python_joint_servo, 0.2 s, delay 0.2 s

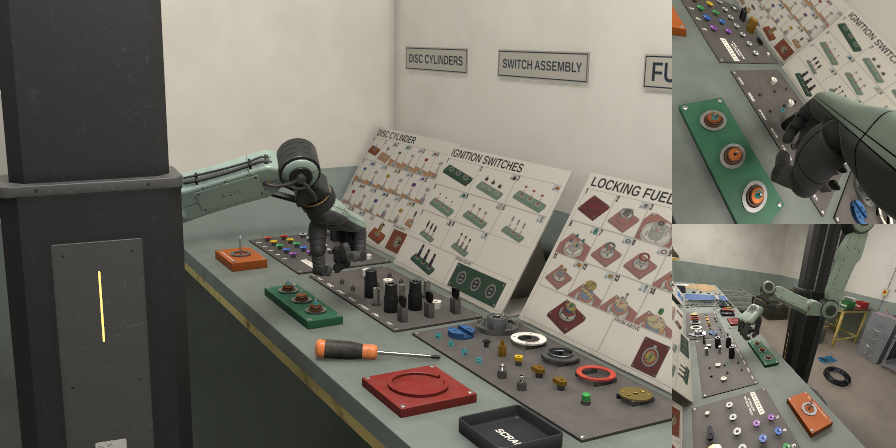R joints 108 -1 107 29 -82 -50, 52 -439 891, 0 0 -100, 56 -83 0, 5, tips 22 39 129, 24 74 131, 7 52 90, -14 49 80. Torso joints 757. Base. Camera -1456 63 1347, 92 -31 -22, -32 -95 -1
arm.servo_j([1.884, -0.025, 1.873, 0.498, -1.434, -0.873])
arm.gripper.move(0.005)
arm.move_thumb(0.022, 0.039, 0.129)
arm.move_index(0.024, 0.074, 0.131)
arm.move_middle(0.007, 0.052, 0.090)
arm.move_ring(-0.014, 0.049, 0.080)
torso.move(0.757)
base.move(0.000, 0.000, 0.000)

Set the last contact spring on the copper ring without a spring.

arm.servo_j([1.849, 0.100, 1.736, 0.587, -1.545, -1.083])
arm.move_ring(-0.014, 0.049, 0.079)
base.move(0.000, 0.000, -0.001)
